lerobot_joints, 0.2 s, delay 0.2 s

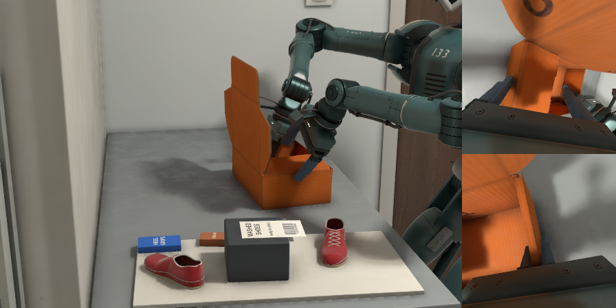R joints 99 35 -113 109 -113 62 -104, 499 -118 25, 40 5 -91, 11 -99 -1, 9. L joints 88 52 -89 119 -105 54 -98, 477 101 108, 40 -46 -79, 8 -84 53, 100. Torso joints 326. Base. Camera 846 1620 600, -14 -94 -30, -99 15 -1
{"right_j1.pos": 99.0, "right_j2.pos": 35.2, "right_j3.pos": -113.4, "right_j4.pos": 109.4, "right_j5.pos": -113.4, "right_j6.pos": 62.3, "right_j7.pos": -103.5, "right_grip.pos": 8, "left_j1.pos": 88.1, "left_j2.pos": 52.5, "left_j3.pos": -89.5, "left_j4.pos": 118.7, "left_j5.pos": -104.6, "left_j6.pos": 54.1, "left_j7.pos": -97.8, "left_grip.pos": 91, "t1.pos": 326.3, "forward.pos": 0.0, "left.pos": 0.0, "turn_left.pos": 0.0}

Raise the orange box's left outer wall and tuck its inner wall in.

{"right_j1.pos": 98.5, "right_j2.pos": 35.3, "right_j3.pos": -113.7, "right_j4.pos": 109.7, "right_j5.pos": -114.9, "right_j6.pos": 61.6, "right_j7.pos": -102.5, "right_grip.pos": 6, "left_j1.pos": 88.4, "left_j2.pos": 52.1, "left_j3.pos": -90.3, "left_j4.pos": 118.5, "left_j5.pos": -105.1, "left_j6.pos": 56.5, "left_j7.pos": -98.2, "left_grip.pos": 72, "t1.pos": 326.2, "forward.pos": 0.0, "left.pos": 0.2, "turn_left.pos": 0.0}
